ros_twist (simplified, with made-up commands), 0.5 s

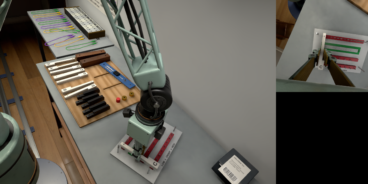R 455 -395 57, 0 0 -100, 96 26 0, 17. Base. Camera 142 -604 732, 55 48 -69, 74 -66 13

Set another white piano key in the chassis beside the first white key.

twist: {linear: {x: 0.001, y: 0.015, z: 0.036}, angular: {x: 0.00, y: 0.00, z: 0.00}}
gripper: {position: 0.017}
cmd_vel: {linear: {x: 0.000, y: 0.000}, angular: {z: 0.000}}
